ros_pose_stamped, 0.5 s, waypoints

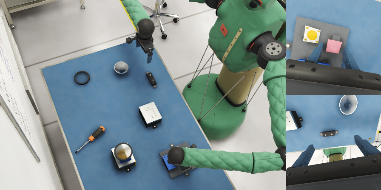R 630 -120 248, 0 0 -100, 0 -100 0, 110. L 691 460 34, -40 4 -92, 10 99 0, 53. Base. Camera 1253 829 1766, -28 -41 -87, -87 49 5
right_pose: {position: {x: 0.6300, y: -0.1205, z: 0.2481}, orientation: {x: 1.000, y: 0.000, z: -0.001, w: 0.001}}
right_gripper: {position: 0.1100}
left_pose: {position: {x: 0.6909, y: 0.4597, z: 0.0342}, orientation: {x: -0.050, y: -0.978, z: -0.009, w: 0.204}}
left_gripper: {position: 0.0530}
base: {forward: 0.0000, left: 0.0000, turn_left: 0.000}

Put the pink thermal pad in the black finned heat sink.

right_pose: {position: {x: 0.6302, y: -0.1205, z: 0.2477}, orientation: {x: 1.000, y: 0.000, z: -0.001, w: 0.001}}
left_pose: {position: {x: 0.6872, y: 0.4601, z: 0.0264}, orientation: {x: -0.048, y: -0.978, z: -0.009, w: 0.203}}
left_gripper: {position: 0.0490}
base: {forward: 0.0004, left: 0.0000, turn_left: 0.000}
